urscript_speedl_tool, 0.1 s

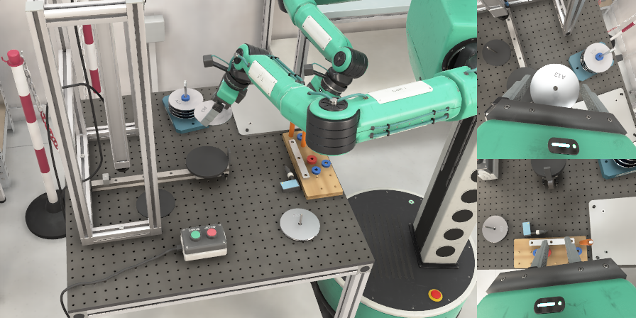R 227 1095 1232, -48 86 -16, -32 0 95, 34. L -30 1065 1242, -48 87 11, 24 0 97, 104. Base. Camera 1231, 3 71 70, 100 -4 0

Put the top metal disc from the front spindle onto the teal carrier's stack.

speedl(in_tool([-0.152, -0.157, 0.005, 0.03, 0.00, -0.05]), a=5) # right
rq_move(177) # right
speedl(in_tool([0.153, 0.185, 0.058, -0.07, 0.03, 0.08]), a=5) # left
rq_move(30) # left
set_base([0.000, 0.000, 0.00])
